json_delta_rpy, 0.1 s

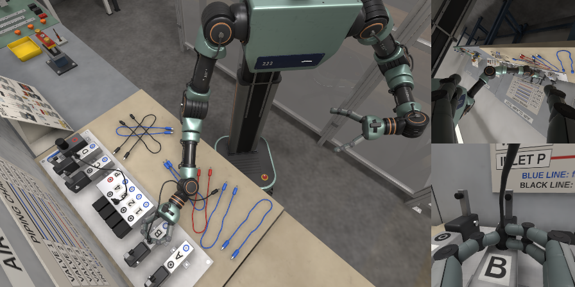R 585 -529 893, 78 -63 -4, -63 -78 5, 7, tips 0 -13 130, 12 11 131, -12 11 131. L 299 190 1064, -23 -91 -34, 93 -10 -36, 126, tips 0 75 145, 12 -74 147, -12 -74 147. Base. Camera 732 -328 1780, -50 8 -86, 11 99 2

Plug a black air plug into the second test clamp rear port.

{"right": {"position": {"x": 3.7, "y": -3.1, "z": 9.2}, "grip": 0.00}}
